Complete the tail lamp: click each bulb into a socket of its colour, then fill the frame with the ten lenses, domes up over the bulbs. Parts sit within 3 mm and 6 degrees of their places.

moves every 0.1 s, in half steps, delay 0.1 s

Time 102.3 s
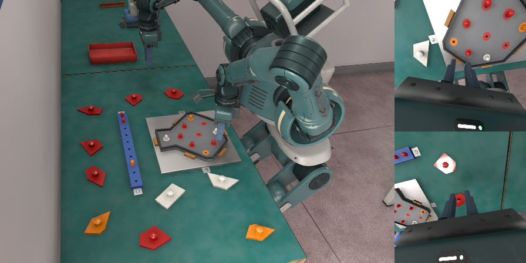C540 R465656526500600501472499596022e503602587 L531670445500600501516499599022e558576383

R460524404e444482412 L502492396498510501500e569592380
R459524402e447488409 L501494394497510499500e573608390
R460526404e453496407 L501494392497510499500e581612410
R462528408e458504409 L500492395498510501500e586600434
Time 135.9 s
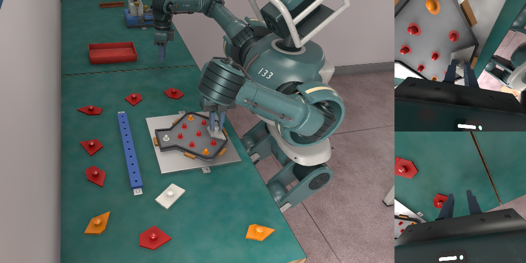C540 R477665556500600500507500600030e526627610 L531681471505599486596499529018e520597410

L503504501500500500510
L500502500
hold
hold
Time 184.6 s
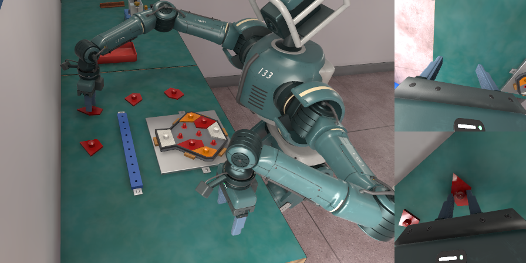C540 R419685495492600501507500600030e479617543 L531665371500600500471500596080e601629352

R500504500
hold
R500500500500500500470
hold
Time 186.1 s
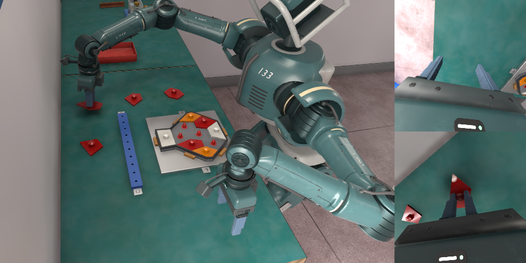C540 R421678495492600501505500600018e480613545 L531665371500600500471500596080e601629352

R594476478499486498500e519460538
R605494476501484497500
R606500475501486497500
R606500474500486500500
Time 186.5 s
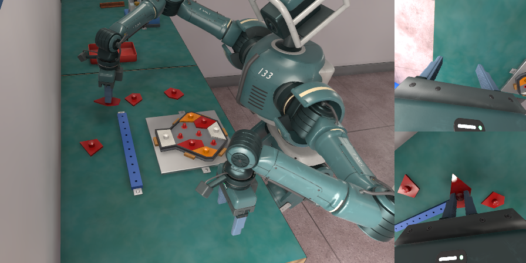C540 R442671490492600500493499600018e485603554 L531665371500600500471500596080e601629352

R607500473500484500500
R608500475499484498500e512476502
R605500476499486498500
R605500476501486497500
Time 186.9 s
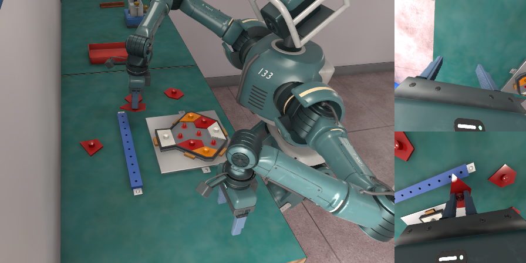C540 R465671484492600499482500598018e487598555 L531665371500600500471500596080e601629352

R604500474501486497500
R604500474500486500500e507478474
R603502477500486500500e508474467
R594506478499486498500e505480464
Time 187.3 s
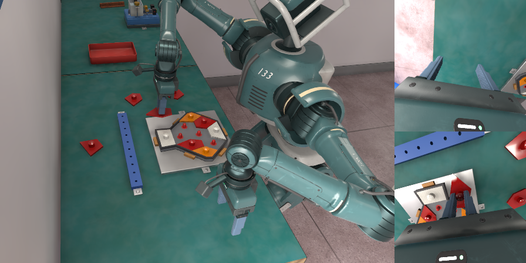C540 R488671478492600498472499596018e489593550 L531665371500600500471500596080e601629352

R579512482499488498500
R551516488499492498500
R526518494500494500500
R509512496
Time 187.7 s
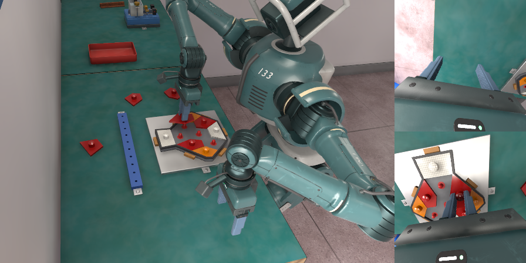C540 R502674475492600497464500593018e489592543 L531665371500600500471500596080e601629352

hold
hold
hold
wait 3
R498510501
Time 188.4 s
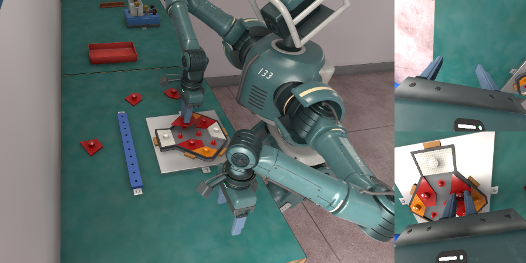C540 R503675474492600497463500593018e488592543 L531665371500600500471500596080e601629352

R498520501
R500520500
R500516500498500501500
R500514500
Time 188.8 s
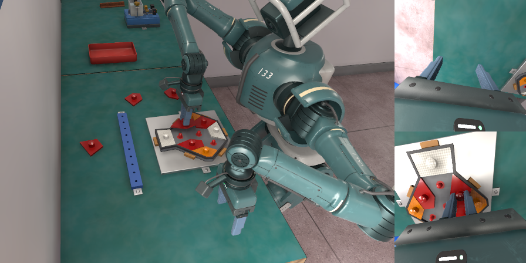C540 R502678474492600497463500593018e488594542 L531665371500600500471500596080e601629352

R500510500
R500506500
hold
hold
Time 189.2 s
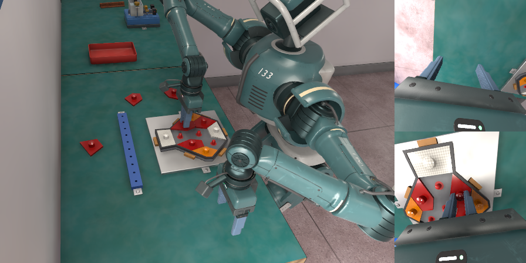C540 R503681474492600497464500593018e487595542 L531665371500600500471500596080e601629352

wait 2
R499502503
R499504503
R499506503500500500510
hold
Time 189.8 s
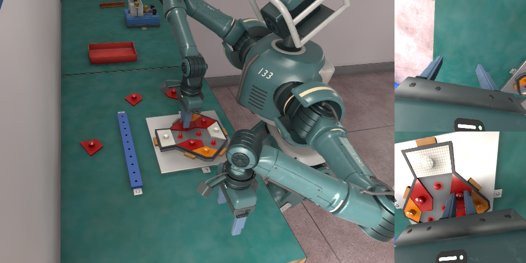C540 R502681475492600497463500593021e487595542 L531665371500600500471500596080e601629352

hold
hold
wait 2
R500478500
R495456498
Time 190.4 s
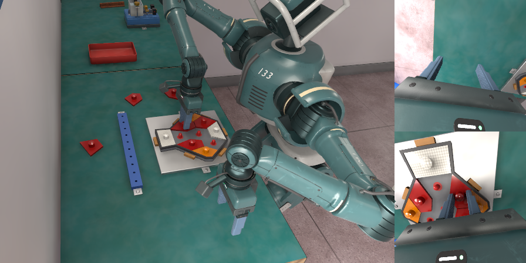C540 R502681475492600497463500593028e487595543 L531665371500600500471500596080e601629352

R462452485499500503500e512482508
R429464472500498504500
R407480466500496504500
R399492462498496505500
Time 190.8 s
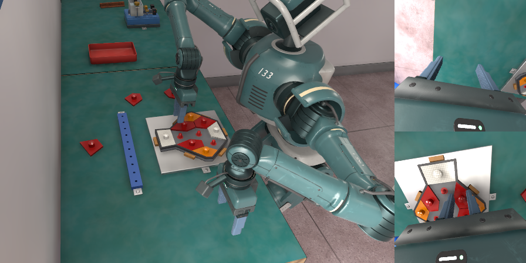C540 R492672471490599496463500593028e488594543 L531665371500600500471500596080e601629352

R397498461496496506500
R397500461497496508500e489520472
R397502461e491520465
R396500459498498505500e489526461
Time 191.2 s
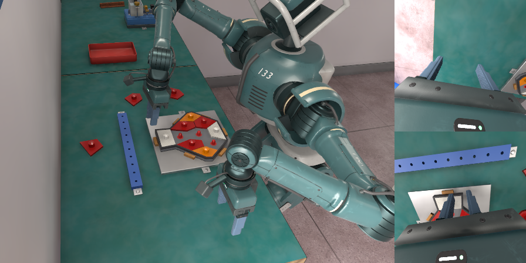C540 R473671464487599494460500592028e485598540 L531665371500600500471500596080e601629352

R394500460497496508500e489530457
R397500461497496508500e492530452
R397504461497496508500
R399508462496496506500
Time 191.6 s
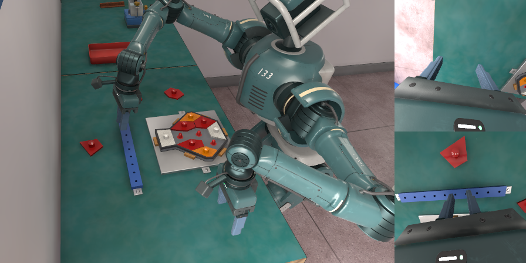C540 R447671455483598492458500591028e483606527 L531665371500600500471500596080e601629352

R414522467496498506500
R433534472498498505500
R460536481498498505500
R484530491
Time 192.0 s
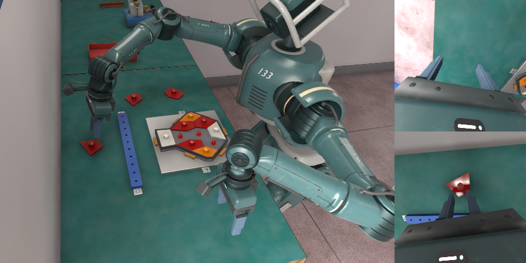C540 R431677449480598490456500590028e482616517 L531665371500600500471500596080e601629352

R497516499
hold
hold
hold
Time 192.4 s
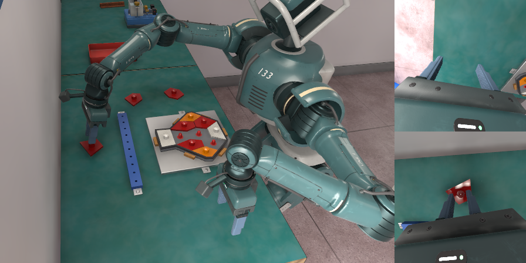C540 R430680449479597490456500590028e482617517 L531665371500600500471500596080e601629352

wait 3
R500516500
R501532502
R503534503
R501520502
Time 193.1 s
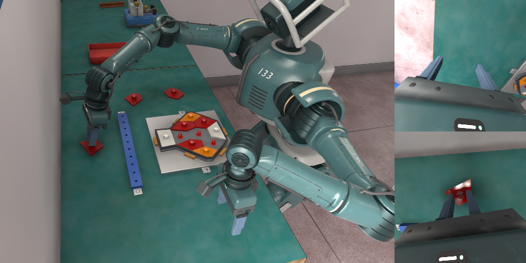C540 R430684449479597490456500590028e481619517 L531665371500600500471500596080e601629352

R500510500
hold
hold
R500500500500500500472
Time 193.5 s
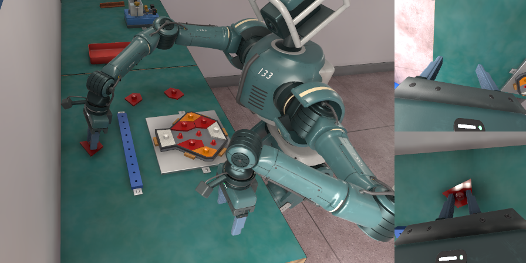C540 R430686449479597490456500590028e481620517 L531665371500600500471500596080e601629352

hold
hold
hold
hold
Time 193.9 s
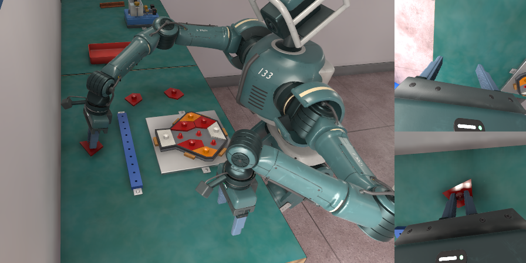C540 R430686449479597490456500590018e481620517 L531665371500600500471500596080e601629352

hold
R500478500
R503456501
R521438505500506500500
R542438509500510500500
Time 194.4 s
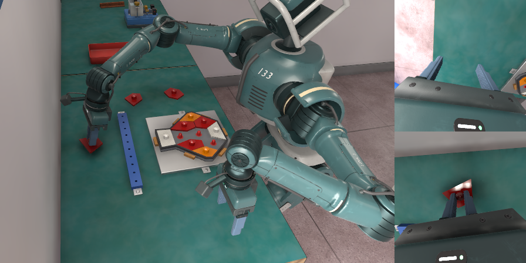C540 R431680449479597490456500590018e482615519 L531665371500600500471500596080e601629352

R568454514500514500500e508440538
R591476518502516499500
R600492519502516499500
R600498519501516497500
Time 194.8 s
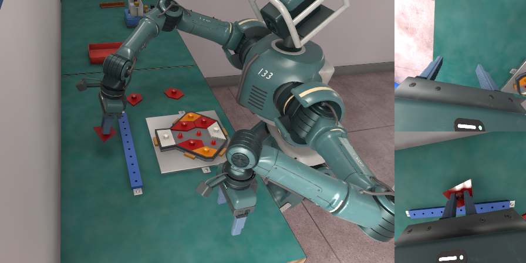C540 R444672452478597492465500594018e483606525 L531665371500600500471500596080e601630352

R602502520499516498500
R602502520499516498500e517460515
R602500520501516497500
R600500519502516499500
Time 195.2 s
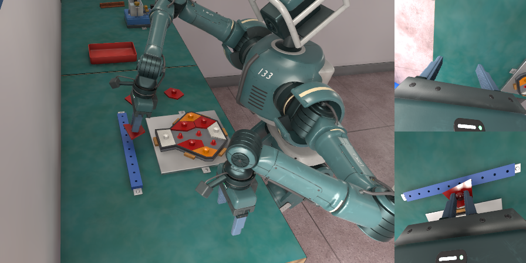C540 R469671456477597494478501597018e487595531 L531665371500600500471500596080e601629352

R600502519502516499500
R600502519499516498500
R590506516499516498500
R576510513502512499500e518478480
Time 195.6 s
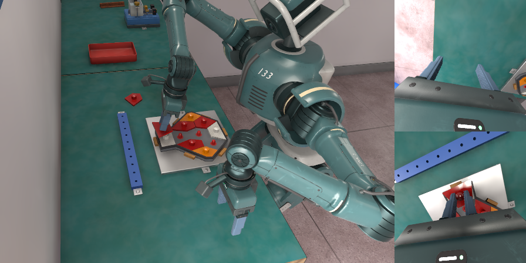C540 R490672460477597497489501599018e491589529 L531665371500600500471500596080e601629352

R549516509502508499500e512486480
R526516505499506498500
R509512501
hold
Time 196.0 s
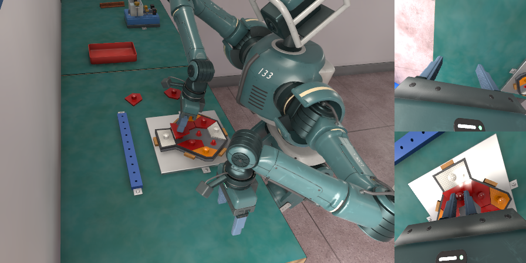C540 R499674461477597499495500600018e493587527 L531665371500600500471500596080e601629352

hold
hold
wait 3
R500508500
R500518500498500501500
